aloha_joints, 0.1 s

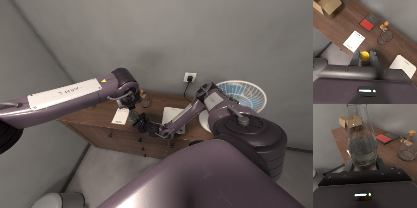R joints 57 48 -123 101 52 -35 -115, 533 -146 77, 91 24 -34, 25 -97 0, 55. L joints 99 -8 -99 83 -74 -25 -10, 521 -148 245, 57 -11 -82, -18 -98 0, 30. Torso joints 790. Camera 119 -48 697, 52 -38 -76, -58 -81 0
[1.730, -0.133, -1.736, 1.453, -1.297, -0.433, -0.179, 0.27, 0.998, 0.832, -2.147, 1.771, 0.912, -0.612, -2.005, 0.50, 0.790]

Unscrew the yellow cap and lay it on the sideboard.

[1.848, -0.142, -1.761, 1.471, -1.284, -0.317, -0.138, 0.01, 1.009, 0.844, -2.146, 1.795, 0.907, -0.620, -2.015, 0.47, 0.789]
